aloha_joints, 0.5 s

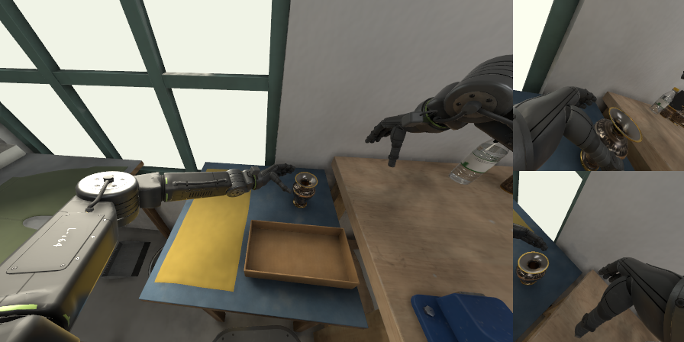R joints 106 78 -81 117 -100 81 -140, 477 -332 280, 0 0 -100, 100 0 0, 81, tips 13 -10 103, 18 89 104, 3 90 105, -11 90 102, -24 88 86. L joints 79 20 -106 82 65 9 96, 544 -142 114, -27 -92 -26, -96 28 0, 81, tips 13 17 100, 18 -95 101, 3 -96 102, -11 -96 99, -24 -93 82. Torso joints 666. Base. Camera 136 -5 541, 73 -3 -69, -4 -100 0
[1.371, 0.344, -1.850, 1.439, 1.131, 0.157, 1.684, 1.00, 0.013, 0.017, 0.100, 0.018, -0.095, 0.101, 0.003, -0.096, 0.102, -0.011, -0.096, 0.099, -0.024, -0.093, 0.082, 1.843, 1.364, -1.420, 2.050, -1.738, 1.415, -2.449, 1.00, 0.013, -0.010, 0.103, 0.018, 0.089, 0.104, 0.003, 0.090, 0.105, -0.011, 0.090, 0.102, -0.024, 0.088, 0.086, 0.666, 0.000, 0.000, 0.000]

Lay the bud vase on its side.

[1.195, 0.238, -1.656, 1.373, 1.112, 0.023, 1.536, 1.00, 0.012, 0.016, 0.100, 0.018, -0.095, 0.101, 0.003, -0.095, 0.102, -0.011, -0.096, 0.098, -0.024, -0.093, 0.081, 1.843, 1.364, -1.420, 2.050, -1.738, 1.415, -2.449, 1.00, 0.013, -0.010, 0.103, 0.018, 0.089, 0.104, 0.003, 0.090, 0.105, -0.011, 0.090, 0.102, -0.024, 0.088, 0.086, 0.666, 0.000, 0.000, 0.000]
